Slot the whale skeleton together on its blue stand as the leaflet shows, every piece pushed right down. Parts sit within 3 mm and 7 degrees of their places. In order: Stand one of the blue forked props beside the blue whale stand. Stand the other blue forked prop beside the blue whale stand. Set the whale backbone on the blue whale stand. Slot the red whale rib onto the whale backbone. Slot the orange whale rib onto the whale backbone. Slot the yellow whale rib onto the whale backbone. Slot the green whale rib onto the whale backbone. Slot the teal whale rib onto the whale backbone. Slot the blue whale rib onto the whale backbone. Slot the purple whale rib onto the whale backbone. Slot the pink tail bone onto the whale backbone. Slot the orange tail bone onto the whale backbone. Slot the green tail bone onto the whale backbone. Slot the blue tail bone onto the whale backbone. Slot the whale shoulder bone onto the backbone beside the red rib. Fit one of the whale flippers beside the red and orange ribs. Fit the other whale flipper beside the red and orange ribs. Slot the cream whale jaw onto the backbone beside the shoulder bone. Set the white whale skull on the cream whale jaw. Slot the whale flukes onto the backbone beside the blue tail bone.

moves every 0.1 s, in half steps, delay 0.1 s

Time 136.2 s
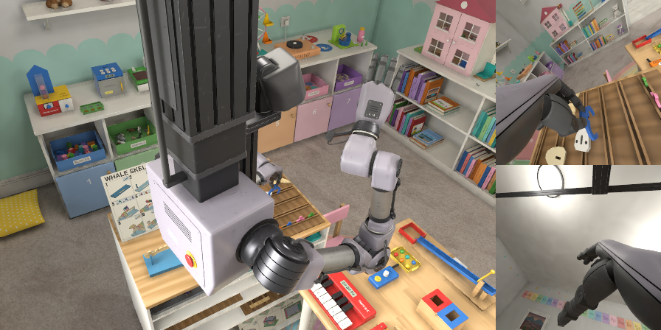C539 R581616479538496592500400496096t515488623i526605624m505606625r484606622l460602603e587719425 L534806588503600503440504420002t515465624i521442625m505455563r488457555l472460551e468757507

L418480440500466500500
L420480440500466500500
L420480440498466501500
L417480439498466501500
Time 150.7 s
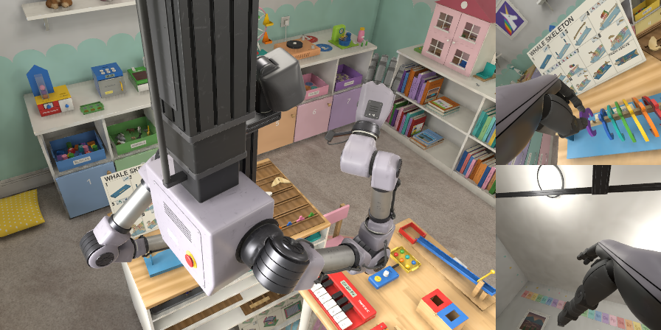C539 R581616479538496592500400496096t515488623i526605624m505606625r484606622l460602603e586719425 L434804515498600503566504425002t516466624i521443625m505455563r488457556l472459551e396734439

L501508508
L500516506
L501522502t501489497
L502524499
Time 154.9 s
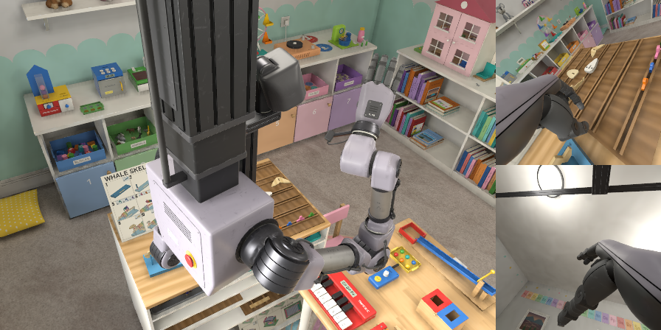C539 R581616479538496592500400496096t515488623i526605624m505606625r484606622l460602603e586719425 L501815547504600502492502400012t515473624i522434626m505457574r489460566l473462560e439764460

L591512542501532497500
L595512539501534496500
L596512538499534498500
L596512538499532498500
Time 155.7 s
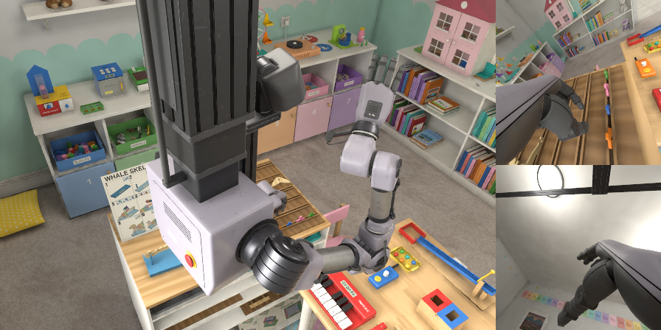C539 R581616479538496592500400496096t515488623i526605624m505606625r484606622l460602603e586719425 L543821563506600500445503416012t515473624i522434626m505457574r489460566l473462560e469763483

L594508512503526501500
L586506506504524501500
L564510502504518501500
L534520500503508501500
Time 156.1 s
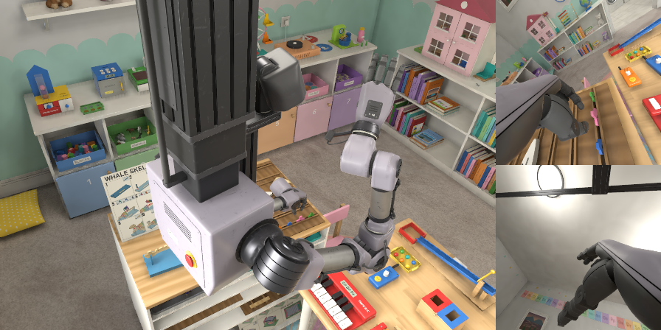C539 R581616479538496592500400496096t515488623i526605624m505606625r484606622l460602603e586719425 L563822565505600501430504428013t515473624i522434626m505457574r489460566l473462560e486756492

L510520499
L501512497500500500500
L500502500
hold
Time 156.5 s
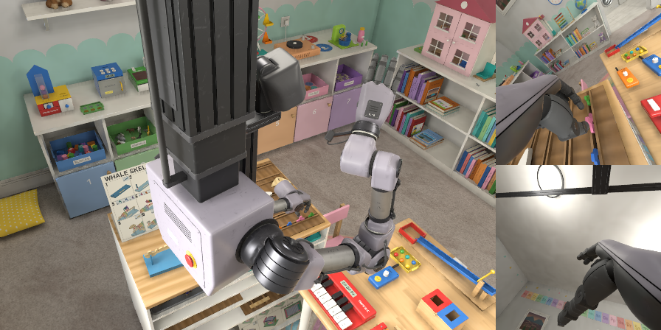C539 R581616479538496592500400496096t515488623i526605624m505606625r484606622l460602603e586719425 L566825565504600502429504430013t515473624i522434626m505457574r489460566l473462560e491753494

hold
L496508501
L493516504500498500500
L495522504
L499524503
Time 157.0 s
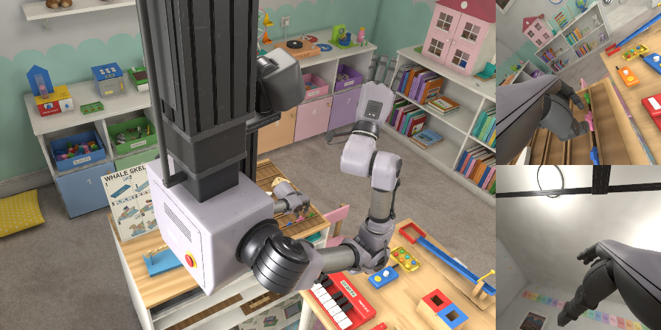C539 R581616479538496592500400496096t515488623i526605624m505606625r484606622l460602603e586719425 L565827566504600502429504429013t515473624i522434626m505457574r489460566l473462560e491753495

L502524499
L502520499
L500510500
hold
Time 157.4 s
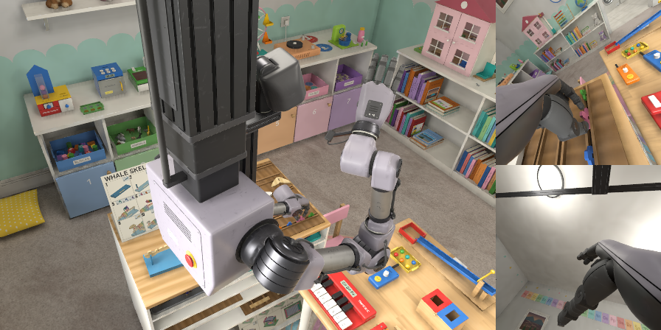C539 R581616479538496592500400496096t515488623i526605624m505606625r484606622l460602603e586719425 L565832566504600502429504429013t515473624i522434626m505457574r489460566l473462560e493751497

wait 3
Lt500499500i500501500
Lt500496500i500505500
hold
Lt500496500i500505500
Lt500497500i500505500
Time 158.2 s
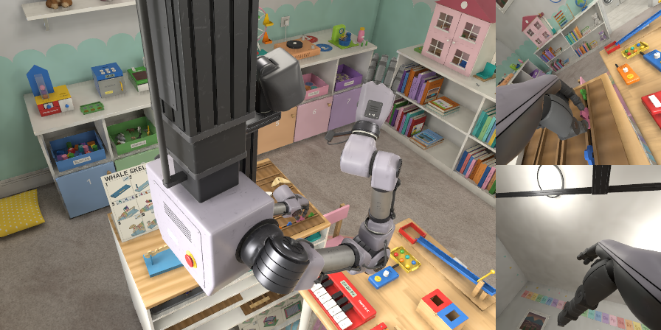C539 R581616479538496592500400496096t515488623i526605624m505606625r484606622l460602603e586719425 L565832566504600502429504429008t515470624i522438626m505457574r489460566l473462560e493751497

Lt500497500i500505500
Lt500497500i500505500
Lt500496500i500506500
Lt500499500i500503499
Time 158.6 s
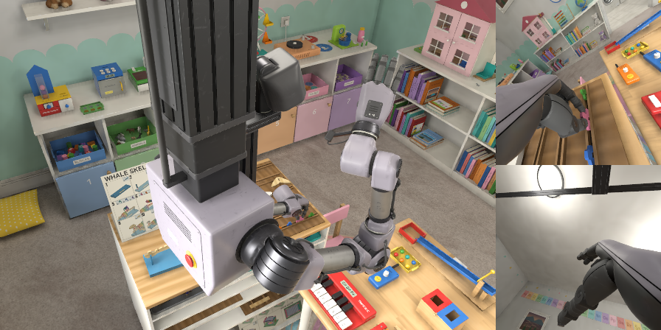C539 R581616479538496592500400496096t515488623i526605624m505606625r484606622l460602603e586719425 L565832566504600502429504429002t515467624i521443626m505457574r489460566l473462560e493751497

Lt500494498i499507497m500500499r500500499l500500499
Lt501490496i499510495m500500497r500500497l500500497
Lt501488496
Lt502488497i499511496m500500497r500500497
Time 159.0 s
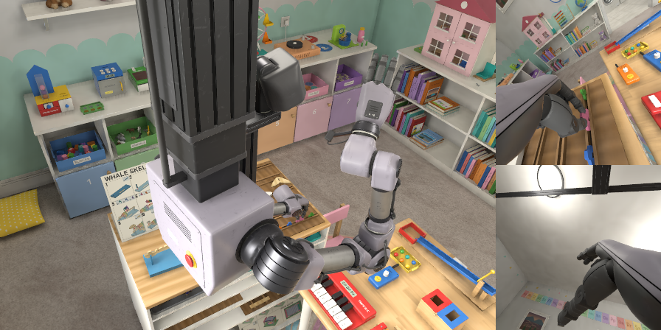C539 R581616479538496592500400496096t515488623i526605624m505606625r484606622l460602603e586719425 L565832566504600502429504429001t514466624i521445625m505457573r489460565l473462559e493751497

L500490500m500500497r500500497l500500498
L500476500m500500497l500500498
L500462500m500500497r500500497l500500498
L494454502m500500497l500500498
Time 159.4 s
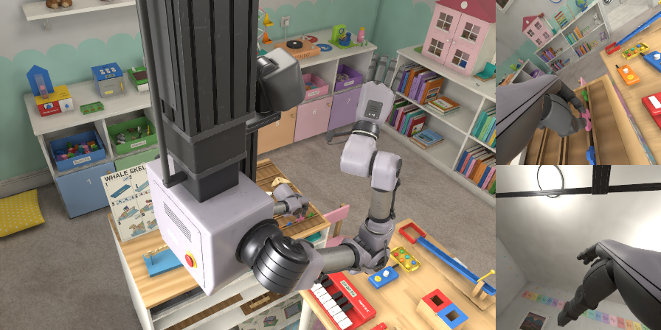C539 R581616479538496592500400496096t515488623i526605624m505606625r484606622l460602603e586719425 L565829566504600502429505429000t514465624i521444626m505457569r489460561l473462556e492752496

L466462513496492499500m500500497r500499497l500499498
L435476519490484501500
L418480507489478504500m500499498r500499498l500499498
L417478491491472505500
